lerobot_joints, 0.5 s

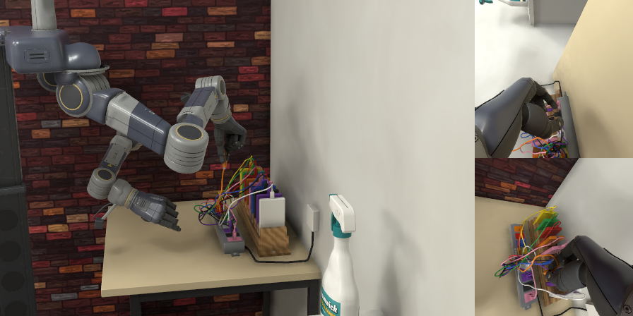R joints 45 70 -77 103 63 -77 19, 491 -119 259, -9 -4 -100, 83 55 -10, 0, tips 15 38 124, 16 55 126, 7 45 63, -10 43 56, -22 42 51. L joints -13 47 -116 91 -19 -84 47, 320 -139 81, 76 18 -63, -28 96 -7, 9, tips 15 -29 124, 15 -64 125, 6 -43 74, -10 -40 66, -22 -39 60. Torso joints 674. Base. Camera -204 -1754 739, 40 88 -26, 91 -41 -1
{"right_j1.pos": 45.3, "right_j2.pos": 69.6, "right_j3.pos": -76.8, "right_j4.pos": 102.9, "right_j5.pos": 62.9, "right_j6.pos": -76.6, "right_j7.pos": 19.0, "right_grip.pos": 0, "right_thumb_x.pos": 15.3, "right_thumb_y.pos": 38.4, "right_thumb_z.pos": 124.4, "right_index_x.pos": 16.4, "right_index_y.pos": 54.7, "right_index_z.pos": 125.7, "right_middle_x.pos": 6.6, "right_middle_y.pos": 45.3, "right_middle_z.pos": 62.8, "right_ring_x.pos": -9.9, "right_ring_y.pos": 43.1, "right_ring_z.pos": 55.8, "right_little_x.pos": -21.9, "right_little_y.pos": 41.9, "right_little_z.pos": 50.7, "left_j1.pos": -13.4, "left_j2.pos": 47.2, "left_j3.pos": -116.3, "left_j4.pos": 90.5, "left_j5.pos": -19.3, "left_j6.pos": -84.2, "left_j7.pos": 47.4, "left_grip.pos": 10, "left_thumb_x.pos": 14.6, "left_thumb_y.pos": -29.3, "left_thumb_z.pos": 124.4, "left_index_x.pos": 15.3, "left_index_y.pos": -63.9, "left_index_z.pos": 125.5, "left_middle_x.pos": 6.3, "left_middle_y.pos": -43.1, "left_middle_z.pos": 74.3, "left_ring_x.pos": -10.0, "left_ring_y.pos": -40.2, "left_ring_z.pos": 65.9, "left_little_x.pos": -21.6, "left_little_y.pos": -39.1, "left_little_z.pos": 59.7, "t1.pos": 674.3, "forward.pos": 0.0, "left.pos": 0.0, "turn_left.pos": 0.0}

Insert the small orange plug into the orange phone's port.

{"right_j1.pos": 31.0, "right_j2.pos": 71.7, "right_j3.pos": -70.7, "right_j4.pos": 77.9, "right_j5.pos": 77.4, "right_j6.pos": -69.2, "right_j7.pos": -11.6, "right_grip.pos": 0, "right_thumb_x.pos": 16.2, "right_thumb_y.pos": 50.4, "right_thumb_z.pos": 120.2, "right_index_x.pos": 18.4, "right_index_y.pos": 42.6, "right_index_z.pos": 121.2, "right_middle_x.pos": 6.6, "right_middle_y.pos": 44.9, "right_middle_z.pos": 62.9, "right_ring_x.pos": -10.3, "right_ring_y.pos": 42.5, "right_ring_z.pos": 56.0, "right_little_x.pos": -21.2, "right_little_y.pos": 41.1, "right_little_z.pos": 51.3, "left_j1.pos": -12.1, "left_j2.pos": 41.3, "left_j3.pos": -98.5, "left_j4.pos": 91.2, "left_j5.pos": -9.1, "left_j6.pos": -83.8, "left_j7.pos": 57.4, "left_grip.pos": 10, "left_thumb_x.pos": 14.4, "left_thumb_y.pos": -29.5, "left_thumb_z.pos": 124.8, "left_index_x.pos": 14.8, "left_index_y.pos": -64.0, "left_index_z.pos": 125.8, "left_middle_x.pos": 6.3, "left_middle_y.pos": -43.1, "left_middle_z.pos": 74.4, "left_ring_x.pos": -10.1, "left_ring_y.pos": -40.3, "left_ring_z.pos": 66.2, "left_little_x.pos": -21.2, "left_little_y.pos": -39.1, "left_little_z.pos": 60.0, "t1.pos": 673.1, "forward.pos": 0.0, "left.pos": -0.1, "turn_left.pos": 0.0}
